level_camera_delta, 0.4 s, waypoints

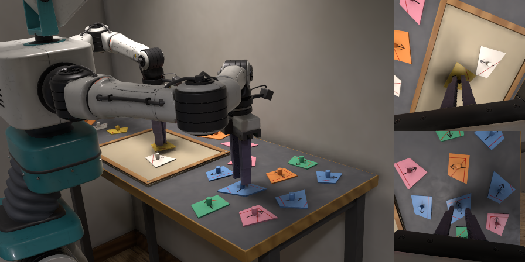R 72 478 1019, 0 100 0, 37 0 -93, 32. L -153 481 1334, 0 100 0, -39 0 -92, 12. Base. Camera 515, -3 33 95, 100 8 0

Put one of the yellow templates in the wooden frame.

R500514500500500500500 L500507499500500500489 B500500500
